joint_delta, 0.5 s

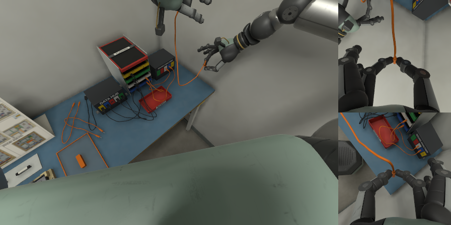R joints 117 71 -115 109 -53 22 131, 555 -279 259, 27 52 -81, 95 -2 31, 3, tips 0 -13 144, 23 78 145, 0 7 146, -23 78 145. L joints 116 15 -78 105 -71 -16 59, 571 -129 488, 65 -48 -59, 57 82 -4, 3, tips 0 11 144, 23 -78 145, 0 -9 146, -23 -83 143. Torso joints 791. Base. Camera 120 -13 659, 47 -9 -88, -19 -98 0

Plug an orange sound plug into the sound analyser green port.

R587480468538423400063497t500513494i500500500m500478489r500500500 L581485396496485603629497t500487494i500500500m500523488r500496496
